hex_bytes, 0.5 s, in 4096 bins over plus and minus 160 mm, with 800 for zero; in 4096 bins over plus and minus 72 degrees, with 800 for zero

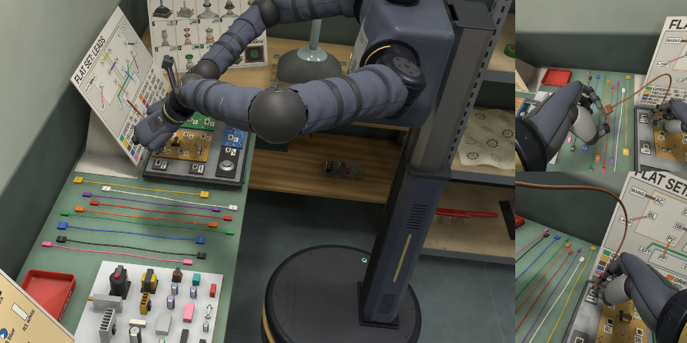R -196 1011 1282, -6 94 -35, -99 -1 14, 0, tips 15 35 124, 17 53 125, 6 45 63, -10 42 56, -22 42 51. L -179 890 1124, 4 87 48, 89 -25 38, 4, tips 19 -32 107, 19 -58 108, 6 -45 63, -10 -43 56, -22 -42 51. Base. Camera 1899, 5 65 76, 100 -7 0

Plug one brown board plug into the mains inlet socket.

72384B9C47FE80C7FCFFF8008008008008008008008008008008008008008008007AB6A9A157287D6923FF9800800800800800800800800800800800800800800800800800800
